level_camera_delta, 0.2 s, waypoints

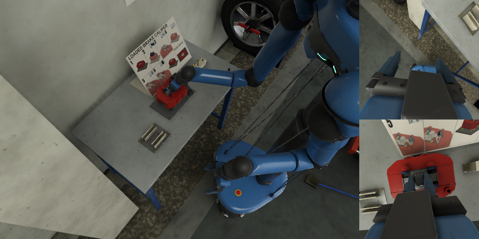R -64 1138 840, -40 87 30, 61 0 79, 26. L 105 1071 281, -48 88 1, 1 0 100, 94. Base. Camera 1274, -2 88 48, 100 2 0

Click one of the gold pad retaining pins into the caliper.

R505480507500493500504 L500500500 B500500500
